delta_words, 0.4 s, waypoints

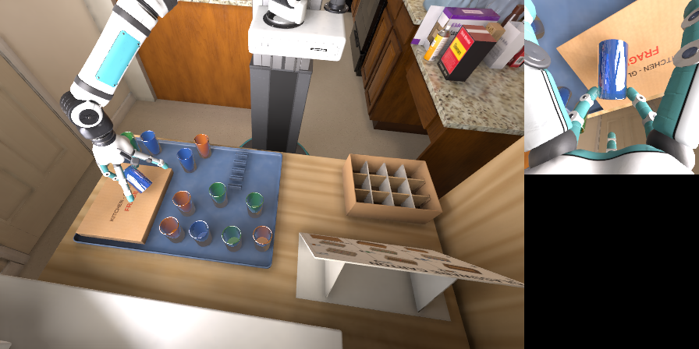R -417 637 440, 0 100 -1, -100 0 -7, 158, tips 0 -118 127, 111 -36 129, 20 26 152, -69 95 129, -28 -9 153. Base. Camera 1552, 1 83 56, 100 -2 0

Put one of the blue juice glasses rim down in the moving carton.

R right 40 up 10 near 25 tipaway 0 close 1t500500500i500500500m497497498r500500499l504503499 B500500500
